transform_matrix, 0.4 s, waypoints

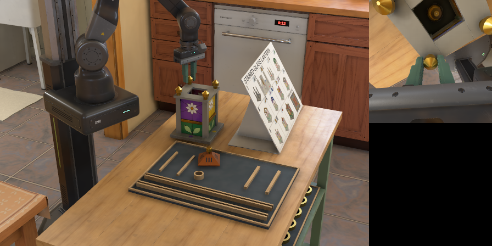R 300 266 195, 0 0 -100, -9 -100 0, 24. Base. Camera 1669 -991 958, -66 59 -46, 67 74 -1
matrix: 0.996 -0.087 0.003 0.300 -0.087 -0.996 -0.001 0.266 0.003 0.001 -1.000 0.195; gripper: 0.024
base: 0.000 0.000 0.000

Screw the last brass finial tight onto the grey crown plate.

matrix: 0.524 -0.851 0.001 0.300 -0.851 -0.524 -0.004 0.267 0.004 0.001 -1.000 0.196; gripper: 0.000
base: 0.000 0.001 0.000
